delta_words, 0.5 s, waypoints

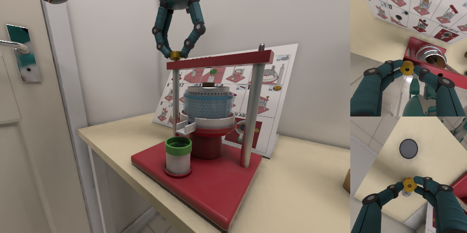R 292 60 122, 0 100 -1, -100 0 1, 19, tips 0 -18 144, 12 18 146, -12 18 146. L 5 -64 332, -5 100 1, 90 5 -44, 20, tips 0 18 144, 12 -19 146, -12 -19 146. Base. Head 34 15. Camera 174, 0 26 97, 100 0 0

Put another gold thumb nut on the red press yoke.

R left 60 up 70 away 40 ccw 44 close 14t500523489i500481493m500481493 L left 2 near 2 tipnear 1 cw 67 close 15t500478490i500520492m500518493 B500500500 E499500
